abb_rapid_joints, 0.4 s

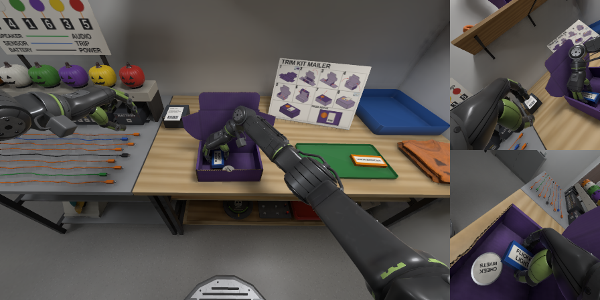R joints 64 -1 -49 39 75 -75 -66, 576 41 30, 0 -1 -100, -4 100 -1, 44, tips 15 12 124, 24 71 125, 7 71 125, -10 42 56, -22 42 51. L joints 36 72 -14 125 69 -57 22, 484 273 296, 42 -18 -89, -82 34 -46, 35, tips 15 -22 124, 24 -72 126, 6 -72 125, -10 -40 66, -21 -39 60. Torso joints 403. Base. Head 0 46. Camera 104 3 572, 69 0 -72, 1 -100 0
T_ROB_R: MoveAbsJ [63.9,-1.5,-49.1,38.9,75.1,-75.4,-66.3], vmax, fine, tool0;
T_ROB_R: g_MoveTo 44.5;
T_ROB_R: Set_thumb [14.5,11.7,124.3];
T_ROB_R: Set_index [23.5,71.0,125.2];
T_ROB_R: Set_middle [6.6,71.4,125.1];
T_ROB_R: Set_ring [-9.9,42.2,56.1];
T_ROB_R: Set_little [-22.0,42.1,50.9];
T_ROB_L: MoveAbsJ [35.7,71.5,-13.6,125.1,68.7,-56.6,22.0], vmax, fine, tool0;
T_ROB_L: g_MoveTo 35.3;
T_ROB_L: Set_thumb [14.8,-21.6,124.5];
T_ROB_L: Set_index [23.5,-71.9,125.5];
T_ROB_L: Set_middle [6.1,-71.9,125.3];
T_ROB_L: Set_ring [-9.7,-40.5,66.1];
T_ROB_L: Set_little [-21.0,-39.5,59.7];
Set_torso [402.6];
Set_base [0.0,0.0,0.0];
Set_head [0.4,46.0];

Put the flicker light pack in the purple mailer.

T_ROB_R: MoveAbsJ [64.2,-1.7,-51.8,36.4,77.7,-73.3,-68.0], vmax, fine, tool0;
T_ROB_R: g_MoveTo 30.0;
T_ROB_R: Set_thumb [16.6,31.7,122.3];
T_ROB_R: Set_index [23.5,62.9,124.2];
T_ROB_R: Set_middle [6.2,62.4,122.1];
T_ROB_R: Set_ring [-9.9,42.4,56.0];
T_ROB_R: Set_little [-21.3,41.3,51.5];
T_ROB_L: MoveAbsJ [35.7,71.3,-13.8,124.8,68.6,-56.5,21.7], vmax, fine, tool0;
T_ROB_L: g_MoveTo 35.5;
T_ROB_L: Set_thumb [14.9,-21.5,124.5];
T_ROB_L: Set_index [23.3,-71.4,126.0];
T_ROB_L: Set_middle [6.1,-72.0,125.4];
T_ROB_L: Set_ring [-9.8,-40.8,65.2];
T_ROB_L: Set_little [-20.7,-39.5,59.8];
Set_base [0.1,0.1,0.0];
Set_head [0.3,46.0];
